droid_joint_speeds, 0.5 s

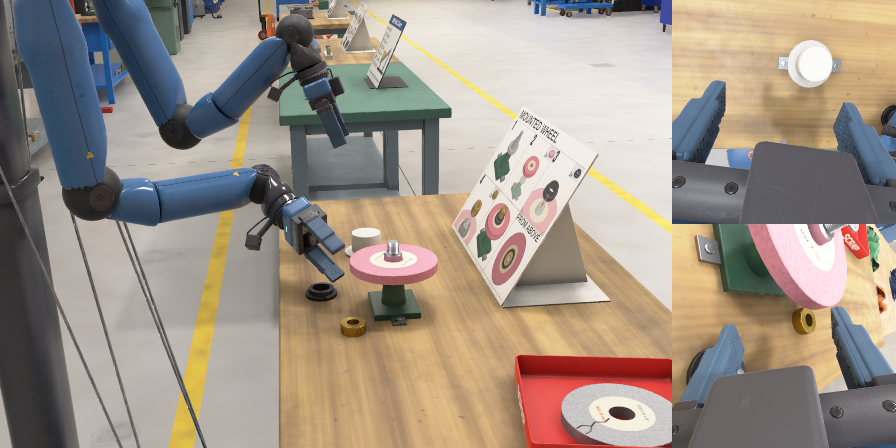R joints -29 -2 90 -63 -80 18, 506 -201 75, 57 -69 -45, 0 -55 83, 76. L joints -15 16 117 0 -111 9, 540 92 230, 36 -10 -93, -12 -99 6, 94. Torso joints 802. Base. Camera 444 -1521 597, 5 94 -33, 100 -6 -3

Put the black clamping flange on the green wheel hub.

[0.14, 0.12, 0.16, 0.55, -0.32, 0.07, 0.19, 0.00, 0.00, 0.00, 0.00, 0.00, 0.00, 0.00, 0.000, 0.000, 0.000, 0.000]
